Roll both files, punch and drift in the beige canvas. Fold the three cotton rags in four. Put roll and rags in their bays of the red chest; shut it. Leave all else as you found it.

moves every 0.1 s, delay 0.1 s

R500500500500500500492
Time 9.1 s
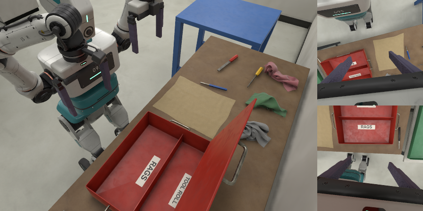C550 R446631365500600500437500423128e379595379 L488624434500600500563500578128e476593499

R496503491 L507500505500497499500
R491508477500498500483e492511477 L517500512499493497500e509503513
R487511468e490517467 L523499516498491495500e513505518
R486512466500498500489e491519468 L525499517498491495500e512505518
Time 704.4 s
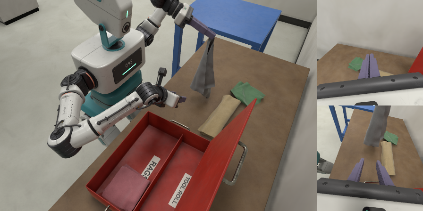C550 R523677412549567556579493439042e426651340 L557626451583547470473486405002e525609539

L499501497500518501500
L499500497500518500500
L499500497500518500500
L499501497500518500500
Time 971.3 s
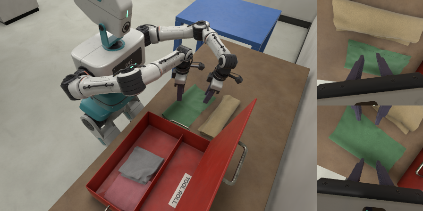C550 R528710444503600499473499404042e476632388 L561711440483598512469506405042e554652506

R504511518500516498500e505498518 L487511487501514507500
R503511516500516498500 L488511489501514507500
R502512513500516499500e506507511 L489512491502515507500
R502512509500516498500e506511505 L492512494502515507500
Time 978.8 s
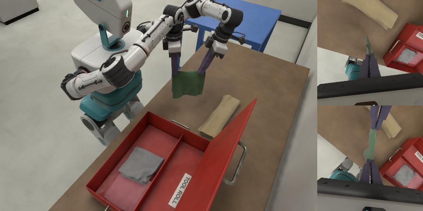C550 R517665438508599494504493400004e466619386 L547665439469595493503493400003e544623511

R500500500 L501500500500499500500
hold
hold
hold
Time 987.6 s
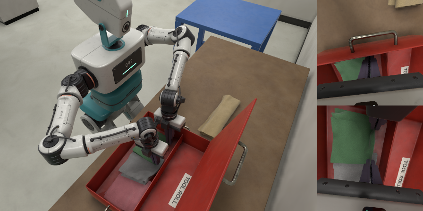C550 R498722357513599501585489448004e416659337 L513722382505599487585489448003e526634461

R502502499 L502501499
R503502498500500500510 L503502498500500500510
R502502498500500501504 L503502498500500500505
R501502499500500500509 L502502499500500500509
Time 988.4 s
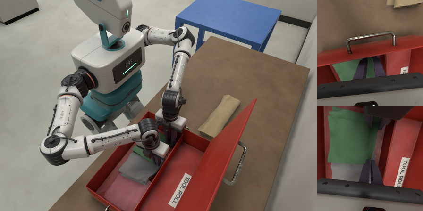C550 R499723356512599501585490448017e417659337 L514723382504599487585490448019e526635461

R500500500
hold
R501497500 L501497499
R501494499 L501493499501500501500
R501489499501499501500 L501489499
R501485499501499501503 L502485499
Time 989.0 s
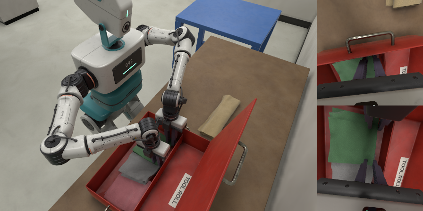C550 R499722356513599501585490448019e418659337 L514721381504599488585491448019e526635461

R502482499500500501500 L502482499
R501479500500501501505 L501480500500500501505e496490503
R499475500500500499500 L499475501500500500500
R497471501499500498503 L497470501499500498508
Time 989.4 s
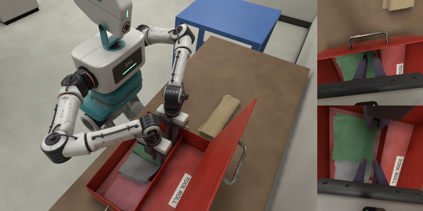C550 R500714355511599502585492448024e419656338 L515714381503599488585492448019e525632462

R495466503e497484502 L495466502499500498500
R495463504499500499503 L495464504499500498500
R495466503498500498500 L495467504499500498503
R495474503499500498500 L495474503
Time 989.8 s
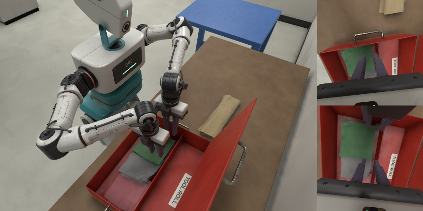C550 R498701356513599501585489448030e418650338 L514701382505599487585489448027e523625465

R497486501 L497485501500500499500
R500496500500500500500
L500500500500500500500
hold
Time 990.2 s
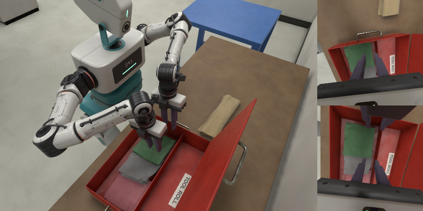C550 R497692357516599499585486448030e417648339 L512692383507599486584486448030e521622466

R501500501500500500505 L502500501500500500505
R507498509501500500500 L508499509500500501500e506496511
R514497518502500500510 L516497519499501502510e515494522
R520495524503500500500 L522495526499501502500e520494529
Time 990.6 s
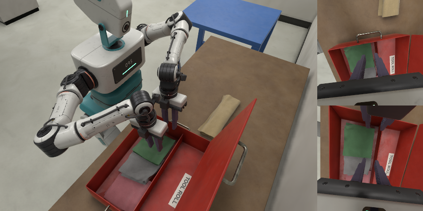C550 R498692359516599500584487448030e419647339 L513692384507599486584487448035e523621468

R522494527503501499514 L524495530500501502505e521496531
R523494529503501499500 L526495531500501502500e521498533
R525494530503500499505 L528495533500501502505e520499535
R526494531503500499500 L529495535500501502500e519501537
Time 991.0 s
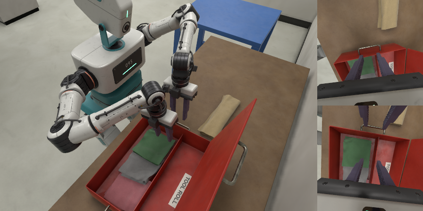C550 R507689370516599504584488447045e429645342 L524689397503599484584489447045e532619482

R526494532503501499505 L529495535500501502505e517503537
R526494532 L528495534500501502500e515504535
R525496531502500499505 L528496533500501502505e512505534
R525497529503500499500 L527497531500501502500e510507531
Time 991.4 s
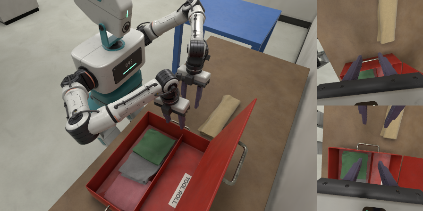C550 R517687383517598508583490446055e443641348 L535687410501599483583490446055e540620499

R524498528503500499507 L526498529500501502508e509508528
R525500527503501499500 L527501526499500503500e509510526
R526503526503501500509 L528503524499501503508e508512524
R529505524503500500500 L531505521498501503500e508514521
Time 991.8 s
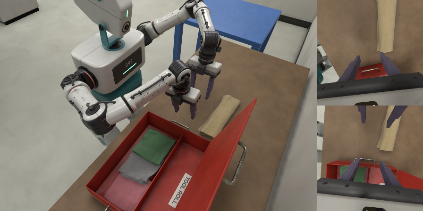C550 R530686397518598512583492445067e454640355 L549686425496598482583493445068e544624512

R532506522503500499507 L534507518497501503508e508515516
R533508520503501499500 L536510516498501503500e507515512
R533510518503501499509 L537511514498501502508e507515507
R533511515503501499500 L536513511498501502500e507516503
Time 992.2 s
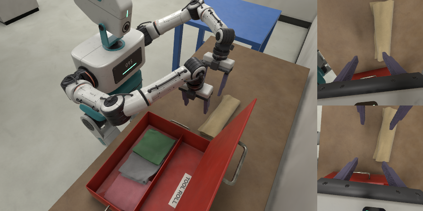C550 R544688407517597516583495444083e466641365 L563689434491597478582495443084e548630520

R531512512503501500507 L533514508497501502508e506513499
R527513508502501499500 L528514504497501503500e506513495
R524514504502501499504 L524514501497501503503
R521517499502501499500 L520517498
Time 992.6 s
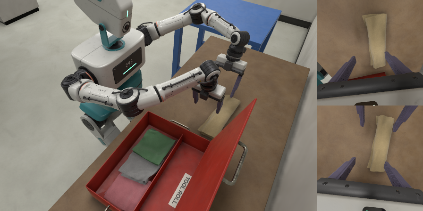C550 R557694413517596520582497443099e475645377 L578695437486596474581497442100e551637520

R520521496502500499503 L517520497500500501503
R519525494502500499500 L514523495500499502500
R518527493502501500503 L513525495499499502504
R516525493502501500500 L512523496499500502500
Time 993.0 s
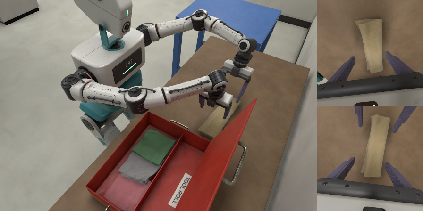C550 R566703411518596524582499443106e481651385 L586704436482595473581499442106e553643514

R513520495 L509518497
R507511497 L504510498
R502503499500500499500 L501502499500500500500
hold
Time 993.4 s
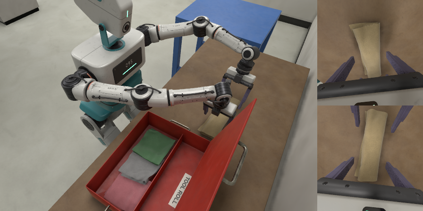C550 R571712409517595526582501442109e485656393 L589712435480594473581500441110e554648511

L500500500
hold
hold
R500508500 L500508500500499500500e500499501
